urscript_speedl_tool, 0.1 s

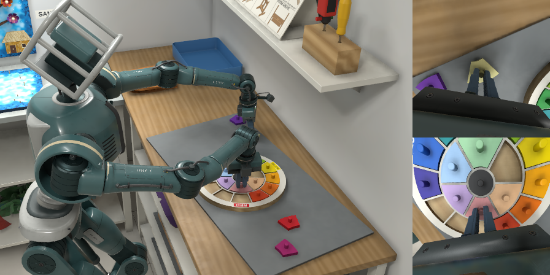R 131 1130 1440, -3 99 14, 98 0 18, 11. L 191 1142 1787, 14 99 -2, -13 0 -99, 11. Base. Camera 1179, 1 55 84, 100 -1 0

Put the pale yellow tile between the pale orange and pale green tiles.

speedl(in_tool([0.000, -0.001, -0.008, 0.00, 0.00, 0.00]), a=5) # right
rq_move(192) # right
speedl(in_tool([0.017, 0.005, -0.113, -0.01, -0.02, 0.04]), a=5) # left
rq_move(254) # left
set_base([0.000, 0.000, 0.00])
